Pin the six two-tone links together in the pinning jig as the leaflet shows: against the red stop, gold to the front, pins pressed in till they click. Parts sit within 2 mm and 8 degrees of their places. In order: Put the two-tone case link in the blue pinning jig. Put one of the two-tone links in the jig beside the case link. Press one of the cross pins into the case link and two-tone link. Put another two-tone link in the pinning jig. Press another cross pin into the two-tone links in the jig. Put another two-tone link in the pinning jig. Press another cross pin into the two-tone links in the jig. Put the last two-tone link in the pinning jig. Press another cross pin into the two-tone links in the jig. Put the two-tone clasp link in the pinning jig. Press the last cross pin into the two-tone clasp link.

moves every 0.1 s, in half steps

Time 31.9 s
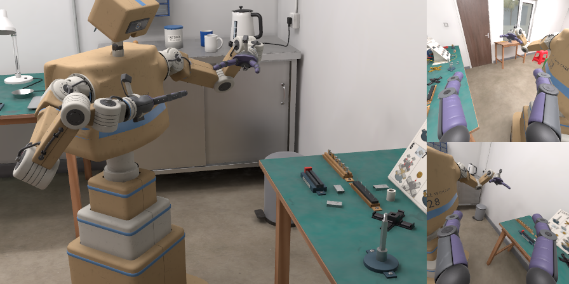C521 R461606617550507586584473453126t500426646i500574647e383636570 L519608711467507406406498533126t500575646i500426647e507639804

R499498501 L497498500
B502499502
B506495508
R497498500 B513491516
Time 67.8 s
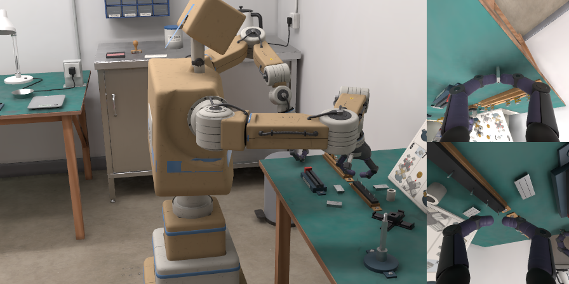C521 R606675630523590536415500553013t500485631i500514630e569611555 L574682684533592479555500584002t500511630i500492630e534591744

Lt500488492i500518487
Lt500490493i500517489
Lt500489493
hold
Li500518488
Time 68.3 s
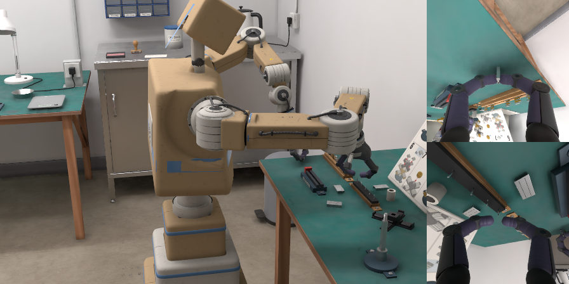C521 R606675630523590536415500553013t500485631i500514630e569611555 L574683684534592479555500584000t500509629i500493630e534591744

L499496499
L499492499
L499488499
L497482500
L497476500500502500500
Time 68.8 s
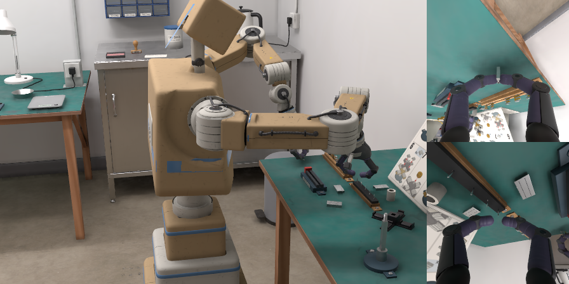C521 R606675630523590536415500553013t500485631i500514630e569611555 L574681684534592479555499584000t500509629i500493630e533590744

L499468499500510500500
L499460496500518500500
L499450487497528500500
L498452477497536500500
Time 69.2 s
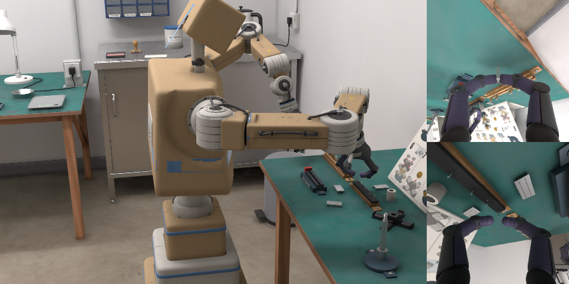C521 R606675630523590537415500553013t500485631i500514630e569611555 L574673683531592474565500576000t500509629i500493630e530586746

L498464460499540499500
L498480446499540499500e518490469
L500490439500538500500
L499494438499538499500
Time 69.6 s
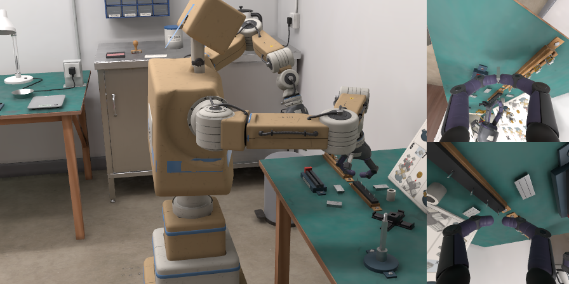C521 R606675630523590536415500553013t500485631i500514630e569611555 L574668673523591466584500555000t500509629i500493630e532584741

L497498436497538500500
L497498439497538500500
L499498438499540499500
L499498441499538499500
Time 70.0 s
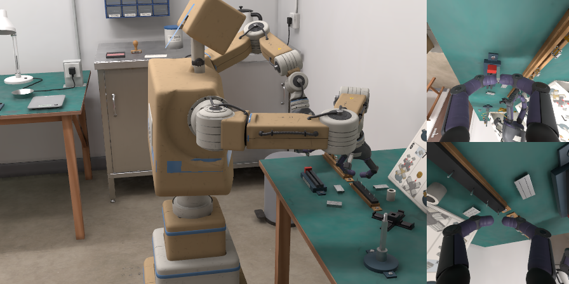C521 R606675630523590536415501553013t500485631i500514630e569611555 L574668662513591460595500532000t500509629i500493630e538585732

L497498448499528499500
L498500455499518499500
L498504463
L498508472
